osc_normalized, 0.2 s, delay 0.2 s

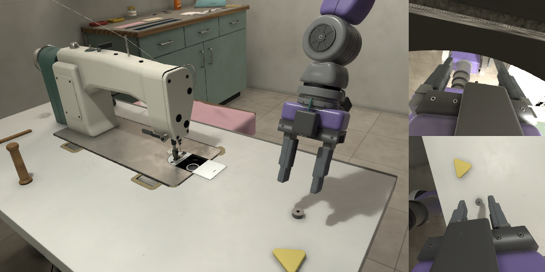R 43 -409 80, 38 0 -93, 0 -100 0, 45. L 422 -76 255, 0 0 -100, 0 -100 0, 94. Camera 479 -249 403, -68 -56 -46, -61 79 -6

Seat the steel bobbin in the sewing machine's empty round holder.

[0.003, -0.001, -0.102, -0.003, -0.134, -0.001, 0.27, 0.000, 0.000, 0.000, 0.000, 0.000, 0.000, -1.00]
